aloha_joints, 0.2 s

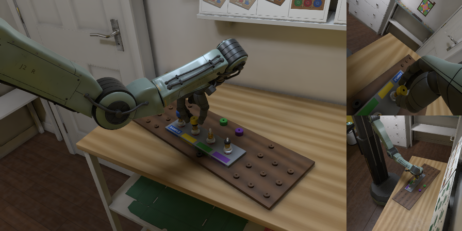R joints 8 35 64 36 -113 -107, 622 31 891, 0 0 -100, -34 94 0, 24, tips 20 34 148, 31 77 150, 8 78 150, -13 48 80. Torso joints 706. Base. Camera 142 -632 1473, 43 70 -57, 80 -58 -12
[0.132, 0.608, 1.108, 0.623, -1.968, -1.873, 0.21, 0.020, 0.034, 0.148, 0.031, 0.077, 0.150, 0.008, 0.078, 0.150, -0.013, 0.048, 0.080, 0.706, 0.000, 0.000, 0.000]

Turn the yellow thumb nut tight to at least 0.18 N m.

[0.131, 0.609, 1.106, 0.621, -1.968, -1.868, 0.15, 0.020, 0.036, 0.148, 0.031, 0.071, 0.150, 0.008, 0.073, 0.150, -0.013, 0.048, 0.080, 0.706, 0.000, 0.000, 0.000]
